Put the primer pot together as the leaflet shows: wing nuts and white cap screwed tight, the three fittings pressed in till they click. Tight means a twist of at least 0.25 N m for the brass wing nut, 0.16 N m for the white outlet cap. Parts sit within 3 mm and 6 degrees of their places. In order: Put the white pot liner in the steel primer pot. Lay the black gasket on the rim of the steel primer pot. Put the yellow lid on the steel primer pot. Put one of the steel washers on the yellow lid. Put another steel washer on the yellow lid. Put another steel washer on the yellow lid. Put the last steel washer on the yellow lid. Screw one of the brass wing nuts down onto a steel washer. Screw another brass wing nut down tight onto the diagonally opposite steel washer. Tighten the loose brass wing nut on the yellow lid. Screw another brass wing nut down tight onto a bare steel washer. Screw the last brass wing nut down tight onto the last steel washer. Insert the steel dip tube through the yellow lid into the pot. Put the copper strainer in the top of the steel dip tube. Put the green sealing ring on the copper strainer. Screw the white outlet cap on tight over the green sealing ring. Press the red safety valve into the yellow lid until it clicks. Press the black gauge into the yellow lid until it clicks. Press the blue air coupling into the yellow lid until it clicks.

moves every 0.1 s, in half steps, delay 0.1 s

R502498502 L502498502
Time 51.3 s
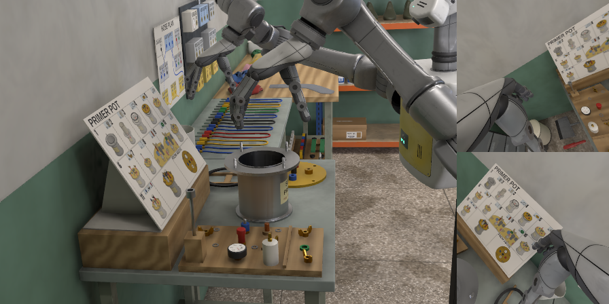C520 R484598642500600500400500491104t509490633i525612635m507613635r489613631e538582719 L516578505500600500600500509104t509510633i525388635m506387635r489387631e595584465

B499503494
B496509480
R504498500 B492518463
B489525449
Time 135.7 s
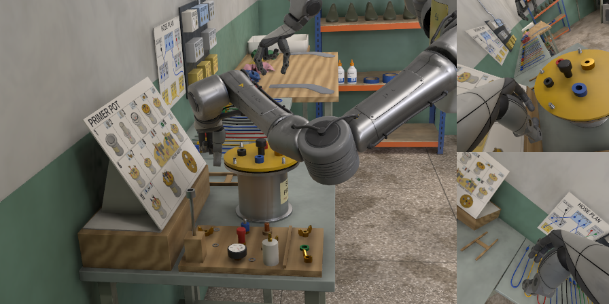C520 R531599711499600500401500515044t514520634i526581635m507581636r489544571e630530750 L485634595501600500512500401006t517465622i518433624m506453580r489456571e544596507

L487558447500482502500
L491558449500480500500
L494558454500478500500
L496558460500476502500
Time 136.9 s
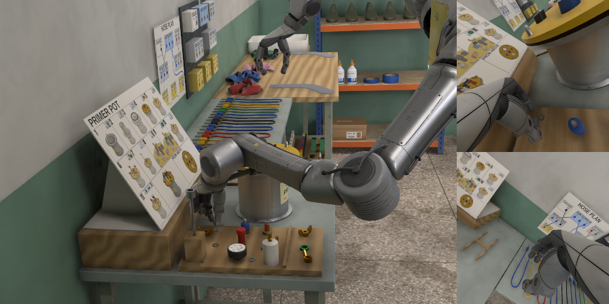C520 R531599711500600500401500515044t514520634i526581635m507581636r489544571e630530750 L481665576500600500544500410006t517465622i518433624m506453580r489456571e560612498

L502498498
L502500498
L506512500
L510522503498502500500
L508524502
L504518500
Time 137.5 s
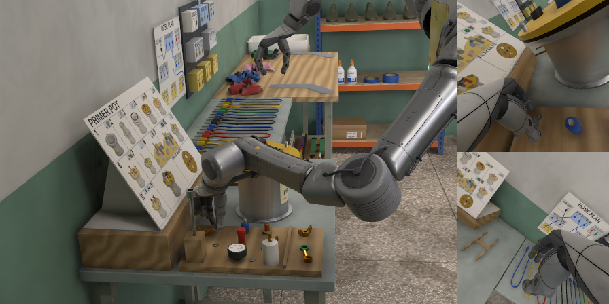C520 R531599711500600500401500515044t514520634i526581635m507581636r489544571e630530750 L482667576500600500544500410006t517465622i518433624m506453580r489456571e560613498

L502510498
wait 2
Lt500499500i500502500
Lt500496500i500505500
hold
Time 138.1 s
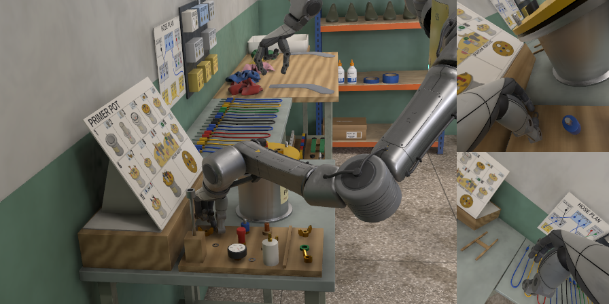C520 R531599711499600500401499515044t514520634i526581635m507581636r489544571e630530750 L482670576500600500543500410006t517465622i519434624m506453580r489456571e560614499

Lt501496500
Lt501496500i501504500
Lt501496500i501504500
Lt500499500i500501500
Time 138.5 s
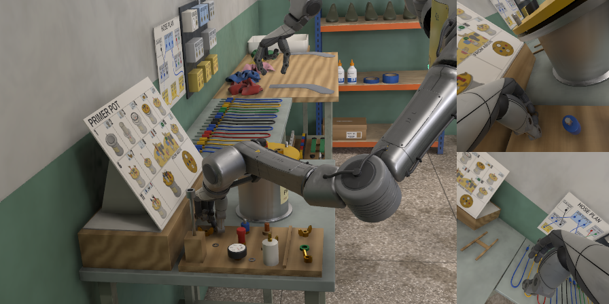C520 R531599711499600500401500515044t514520634i526581635m507581636r489544571e630530750 L482670576500600500543500410000t518461622i519437623m507453580r489456571e560614499

Lt500496498i500504498m500500498r500500498
Lm500500496r500500497
Lt501495498i501505498r500500497
Lm500500497r500500497
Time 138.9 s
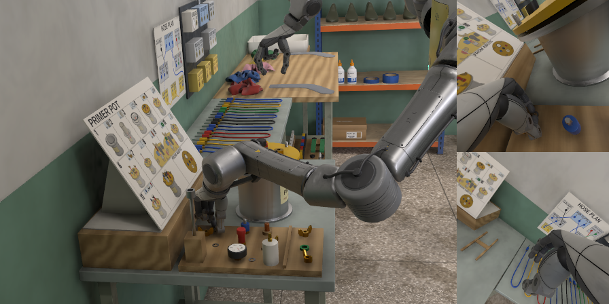C520 R531599711499600500401500515044t514520634i526581635m507581636r489544571e630530750 L482670576500600500543500410000t518461622i519437623m507453578r489456569e560614499

Lm500500497r500500497
Lm500500497r500500497
L502500498
L502488498m500500497r500499497
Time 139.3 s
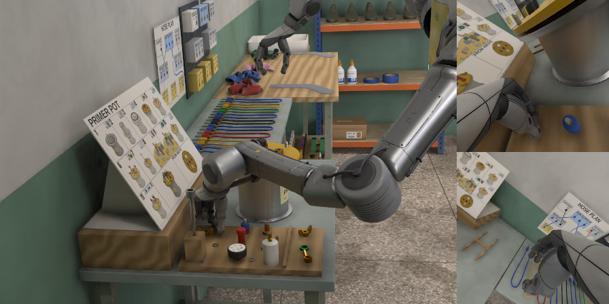C520 R531599711499600500401500515044t514520634i526581635m507581636r489544571e630530750 L482670576500600500543500410000t518461622i519437623m507453574r489456566e560614499

L504472498
L506454498t500496499i500504499m500499498
L510444501i500503499
L516432505m500500501r500500501
